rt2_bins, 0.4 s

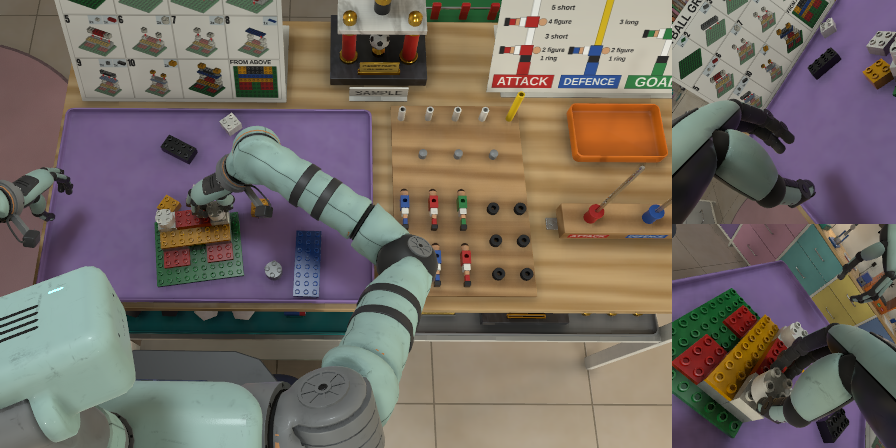R 441 -15 878, 2 1 -100, -13 99 1, 25, tips 13 20 104, 20 57 105, 5 57 105. L 431 250 924, 0 -1 -100, -96 29 0, 39, tips 13 -14 104, 20 -65 105, 5 -65 105. Base. Camera 19 -237 1949, 35 0 -94, 1 -100 0

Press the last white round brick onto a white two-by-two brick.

0 129 127 125 128 129 128 222 128 128 128 128 128 128 128 128 128 128 128 128 128 128 128 133 128 128 128 128 128 128 128 128 128 128 128 128
